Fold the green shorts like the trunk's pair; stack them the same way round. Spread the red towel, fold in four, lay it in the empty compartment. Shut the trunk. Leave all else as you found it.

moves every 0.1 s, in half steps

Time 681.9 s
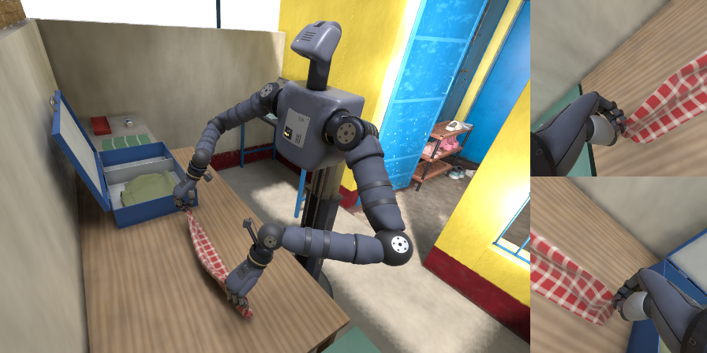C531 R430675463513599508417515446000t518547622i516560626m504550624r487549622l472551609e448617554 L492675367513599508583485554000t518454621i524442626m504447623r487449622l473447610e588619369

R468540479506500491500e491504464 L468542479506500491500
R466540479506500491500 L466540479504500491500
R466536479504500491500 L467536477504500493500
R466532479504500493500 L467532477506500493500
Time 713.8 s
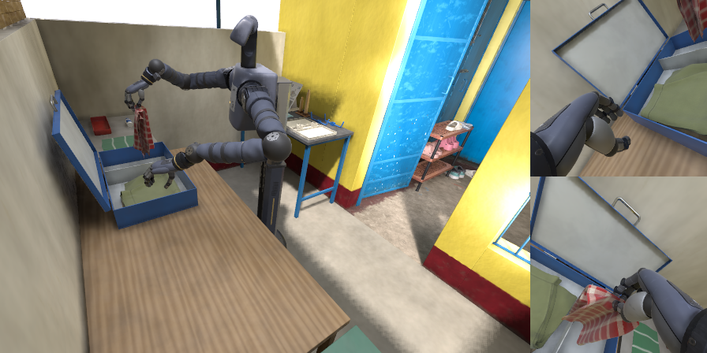C531 R349604562491599495414490450000t515544622i524558626m503560627r488551622l472553609e386589652 L405647465470595501595530497040t515480624i521426626m504426626r487425622l472423610e516586437

R499500504 L498498501 B500500523
B500500515
R501500504
L499500502
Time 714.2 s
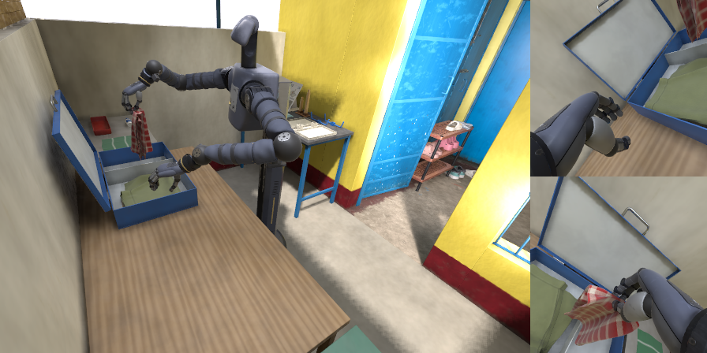C531 R350604555491599494417490445000t515544622i524558626m503560627r488551622l472552609e382589646 L411647461470595500595530502040t515480624i521426626m504426626r487425622l472423610e522586438

hold
L499500502
hold
hold
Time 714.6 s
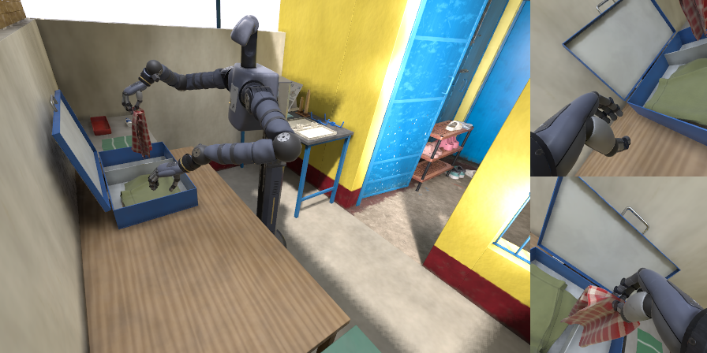C531 R350604556491599494417490446000t515544622i524558626m503560627r488551622l472552609e382589647 L410647461470595500595530502040t515480624i521426626m504426626r487425622l472423610e522586438

hold
hold
hold
hold
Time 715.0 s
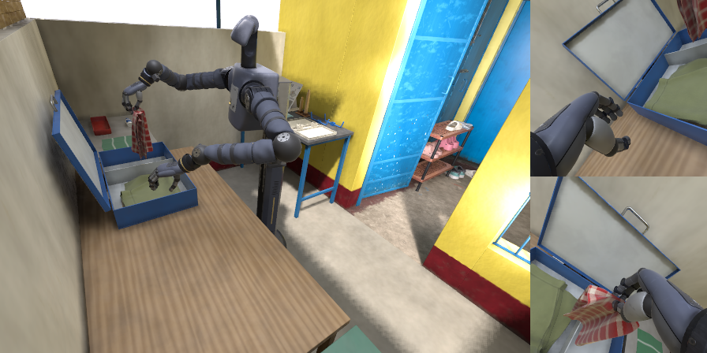C531 R350604556491599494417490446000t515544622i524558626m503560627r488551622l472552609e382589647 L410647461470595500595530502040t515480624i521426626m504426626r487425622l472423610e522586438

hold
hold
hold
hold
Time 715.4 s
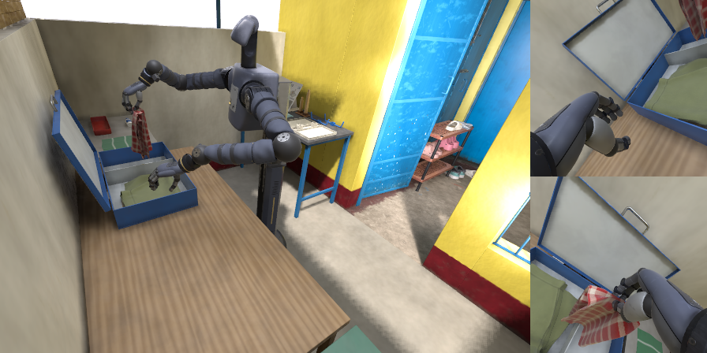C531 R350604556491599494417490446000t515544622i524558626m503560627r488551622l472552609e382589647 L410647461470595500595530502040t515480624i521426626m504426626r487425622l472423610e522586438

hold
hold
hold
hold
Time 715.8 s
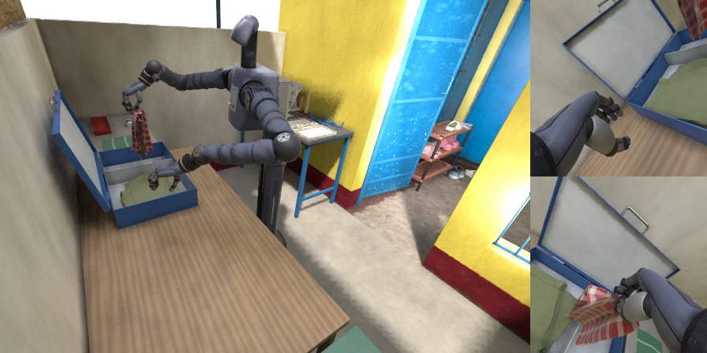C531 R350604556491599494417490446000t515544622i524558626m503560627r488551622l472552609e382589647 L410647461470595500595530502040t515480624i521426626m504426626r487425622l472423610e522586438

hold
hold
hold
R482500512
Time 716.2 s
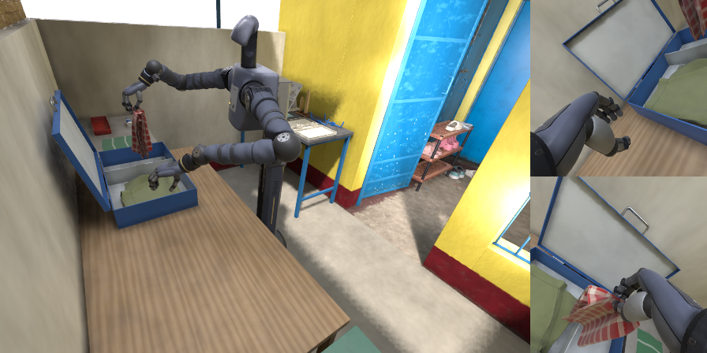C531 R350604556491599494417490446000t515544622i524558626m503560627r488551622l472552609e382589647 L410647461470595500595530502040t515480624i521426626m504426626r487425622l472423610e522586438

R465502524499498502500
R453504531497498503500
R448506532497498503500
R443506535497498503500
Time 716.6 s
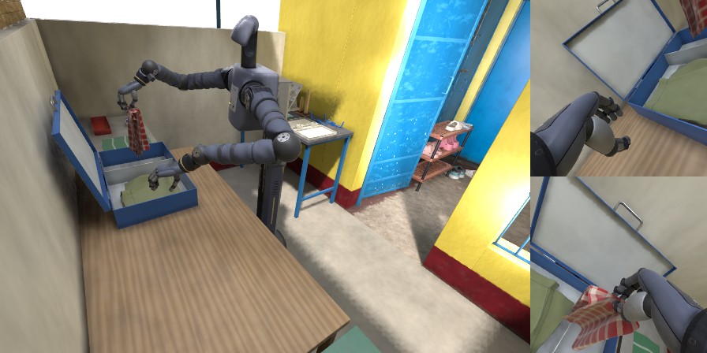C531 R340605561490599493418488445000t515544622i524558626m503560627r488551622l472552609e384590652 L410647461470595500595530502040t515480624i521426626m504426626r487425622l472423610e522586438

R442506532
R442508530499498504500
R443510527
R446512523497498503500
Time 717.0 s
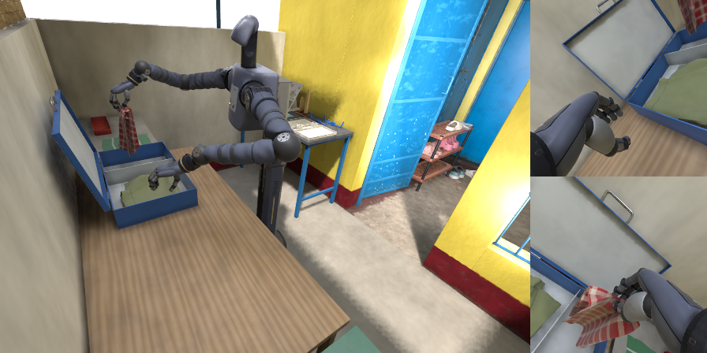C531 R328607568488599492419486443000t515544622i524558626m503560627r488551622l472552609e385590655 L410647461470595500595530502040t515480624i521426626m504426626r487425622l472423610e522586438

R450512518497498503500
R458514512499498504500
R464514503499498504500
R470518494
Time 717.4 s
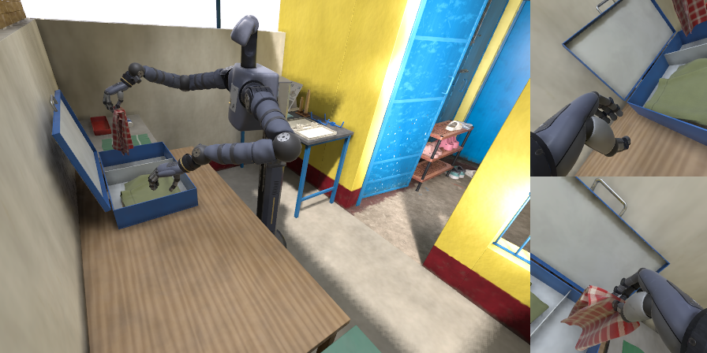C531 R318610571486599490420483442000t515544622i524558626m503560627r488551622l472552609e385591654 L410647461470595500595530502040t515480624i521426626m504426626r487425622l472423610e522586438

R475522491497498503500
R480530491
R482534491497500503500
R482538491497500503500
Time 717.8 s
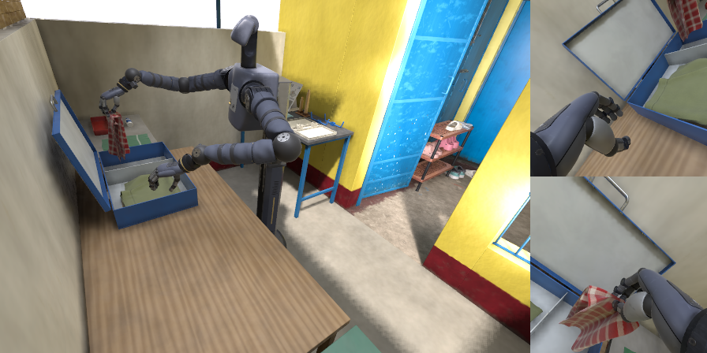C531 R313616568484598488421480442000t515544622i524558626m503560627r488551622l472552609e385594651 L410647461470595500595530502040t515480624i521426626m504426626r487425622l472423610e522586438

R482540491499498504500e500512492
R482538491499498504500e500510492
R480534489497500503500
R477534486497500503500
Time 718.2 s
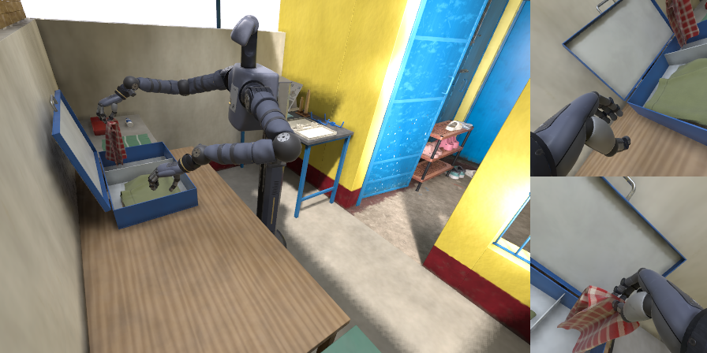C531 R308624566482598487422478442000t515544622i524558626m503560627r488551622l472552609e385597649 L410647461470595500595530502040t515480624i521426626m504426626r487425622l472423610e522586438

R473534485497500503500
R469534484
R468534479499500504500
R470530480499500504500
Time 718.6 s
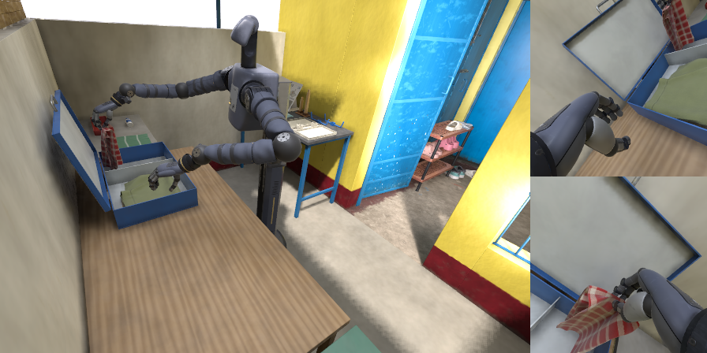C531 R302632562480597485422475442000t515544622i524558626m503560627r488551622l472552609e384600642 L410647461470595500595530502040t515480624i521426626m504426626r487425622l472423610e522586438

R472528480497500503500
R477522484497500503500
R482516489497500503500
R491508494
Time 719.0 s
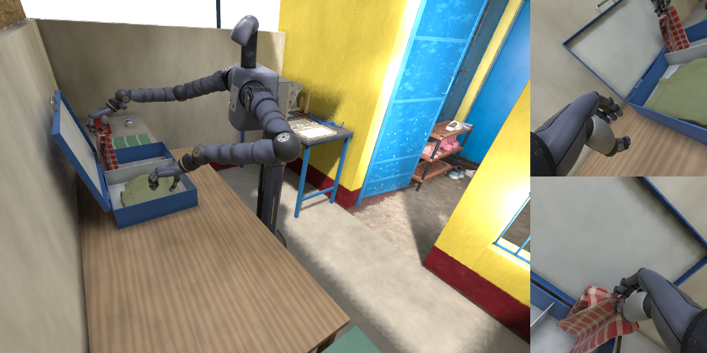C531 R296637559478596483423473442000t515544622i524558626m503560627r488551622l472552609e383602636 L410647461470595500595530502040t515480624i521426626m504426626r487425622l472423610e522586438

hold
hold
hold
hold
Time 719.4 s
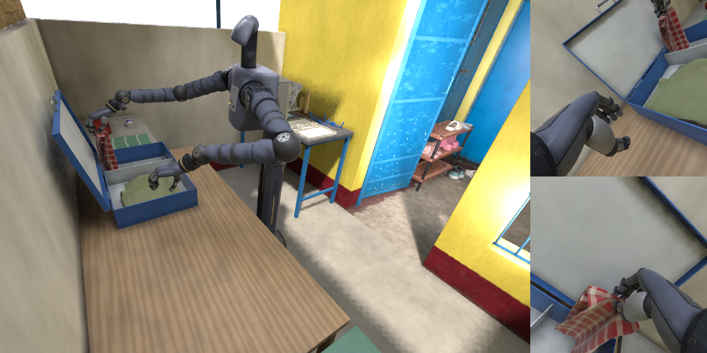C531 R296638558478596483423472442000t515544622i524558626m503560627r488551622l472552609e383602635 L410647461470595500595530502040t515480624i521426626m504426626r487425622l472423610e522586438

hold
hold
hold
hold
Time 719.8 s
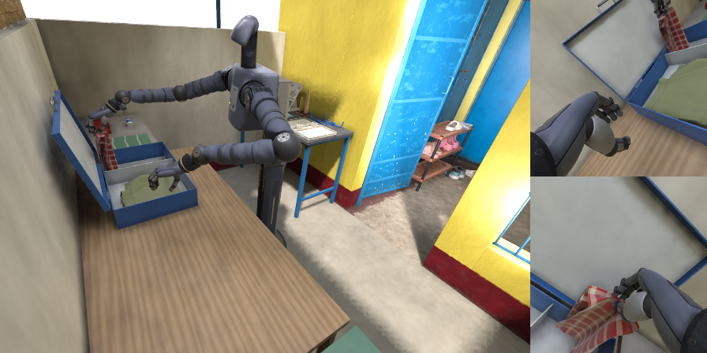C531 R296638558478596483423472442000t515544622i524558626m503560627r488551622l472552609e383602635 L410647461470595500595530502040t515480624i521426626m504426626r487425622l472423610e522586438

R496500509502492499500
R493502519503484497500
R494502523503482497500
R498504524503482495500
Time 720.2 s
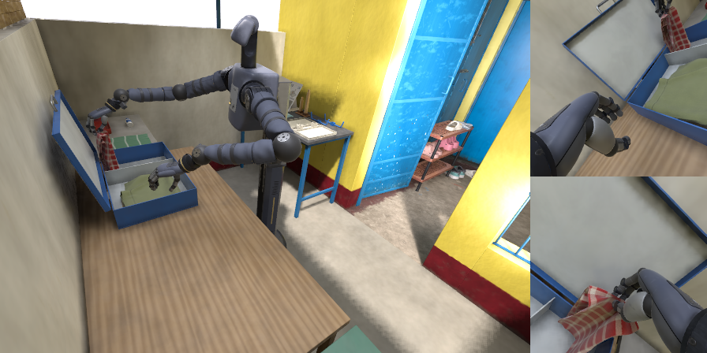C531 R295638561481597483428475435000t515544622i524558626m503560627r488551622l472552609e383600636 L410647461470595500595530502040t515480624i521426626m504426626r487425622l472423610e522586438

R501508521505482495500
R507510514505482497500
R513512507503488497500
R519514505
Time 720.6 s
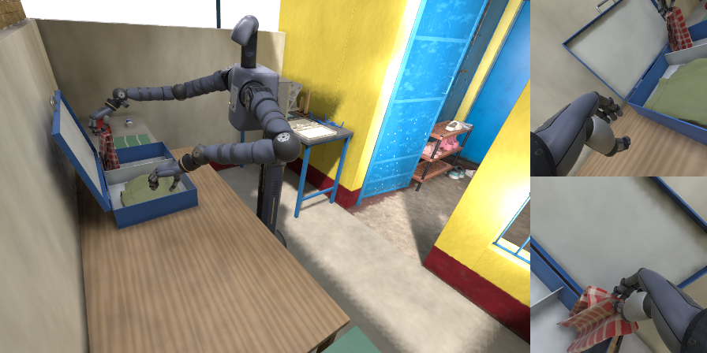C531 R297640565486598484436479426000t515544622i524558626m503560627r488551622l472552609e383600636 L410647461470595500595530502040t515480624i521426626m504426626r487425622l472423610e522586438

R526518503501498498500
R530522504
R534524505502498499500
R535524507
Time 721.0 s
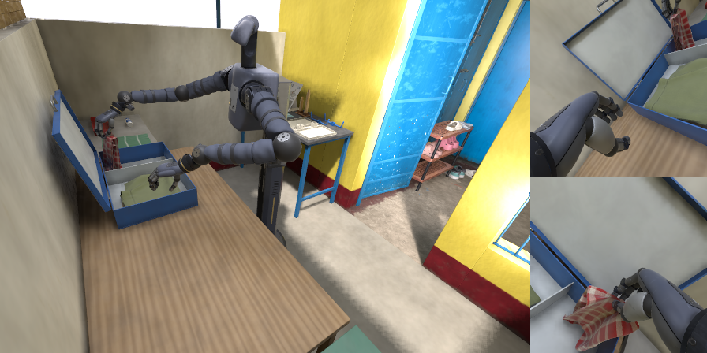C531 R303645566487598485437480425000t515544622i524558626m503560627r488551622l472552609e385603641 L410647461470595500595530502040t515480624i521426626m504426626r487425622l472423610e522586438

R535526509501502498500e512508532
R534526513501506498500
R535528515503506497500
R537530516503506497500
